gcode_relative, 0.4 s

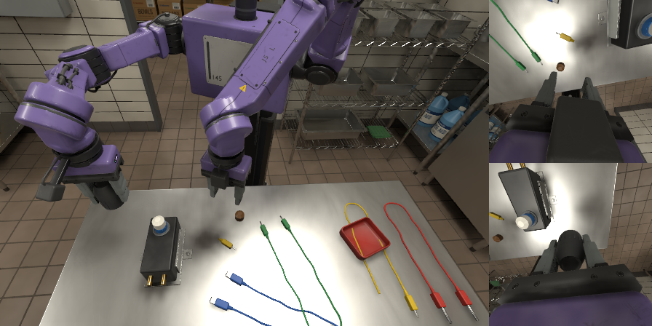R 591 -109 169, -1 0 -100, 45 -89 0, 46. L 479 113 135, 1 0 -100, 0 -100 0, 52. Base. Camera 778 238 595, -65 -19 -73, -33 94 5

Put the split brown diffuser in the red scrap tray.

T1 G91 G1 X-1.6 Y70.6 Z-5.0 A0.0 B0.0 C0.0 S36.4
T2 G91 G1 X-11.8 Y11.3 Z-63.0
